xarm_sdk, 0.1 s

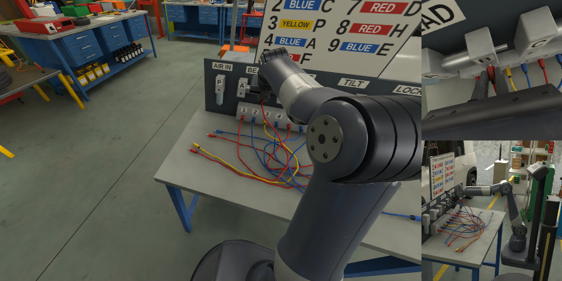R 640 141 174, 57 -2 -82, -2 -100 1, 16. Base. Camera 17 177 531, 66 20 -73, 29 -96 0
arm.set_servo_cartesian([640.1, 140.6, 174.2, 179.4, -34.5, -0.8])
arm.set_gripper_position(121)
base.move(0.0, 0.0, 0.0)

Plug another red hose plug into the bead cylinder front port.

arm.set_servo_cartesian([650.0, 140.2, 174.0, 179.5, -34.9, -0.8])
arm.set_gripper_position(0)
base.move(0.1, 0.0, 0.0)
